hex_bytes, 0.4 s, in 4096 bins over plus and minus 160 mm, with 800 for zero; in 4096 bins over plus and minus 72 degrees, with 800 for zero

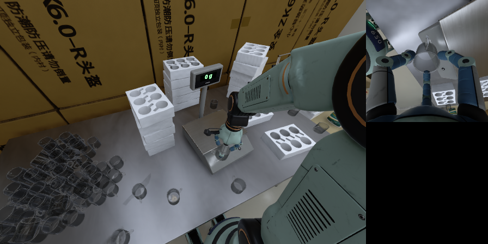R 180 517 322, -1 100 -1, 47 1 88, 53, tips 0 -35 146, 29 17 146, -30 17 146. Base. Head -22 47. Camera 1505, 0 73 68, 100 0 0

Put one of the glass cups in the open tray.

300A9182F80680790CBB3800800800800800800800800800800800800800800
